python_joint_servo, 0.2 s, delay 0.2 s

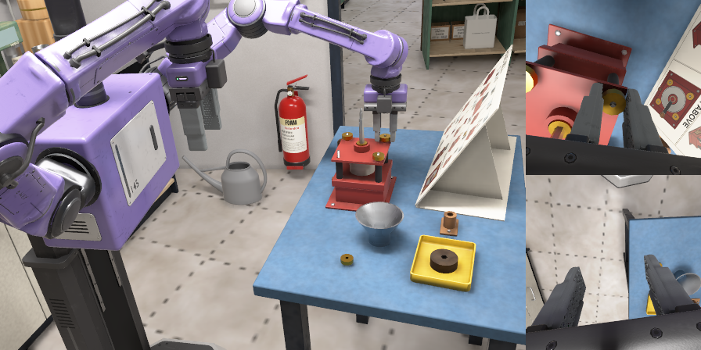R joints 154 45 71 110 95 128 -163, 340 -151 368, 0 0 -100, 0 100 0, 66. L joints 128 27 31 69 -18 -87 -51, 613 295 141, 0 1 -100, 100 -5 0, 25. Torso joints 670. Base. Camera 634 -855 710, -24 83 -50, 97 22 -11
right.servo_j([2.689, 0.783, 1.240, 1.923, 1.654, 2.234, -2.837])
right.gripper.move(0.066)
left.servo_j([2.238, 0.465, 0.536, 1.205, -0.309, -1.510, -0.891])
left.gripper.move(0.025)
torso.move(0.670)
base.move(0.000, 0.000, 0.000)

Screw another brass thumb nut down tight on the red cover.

right.servo_j([2.690, 0.786, 1.239, 1.925, 1.653, 2.235, -2.838])
left.servo_j([2.139, 0.578, 0.775, 1.212, -0.480, -1.624, -1.765])
left.gripper.move(0.000)
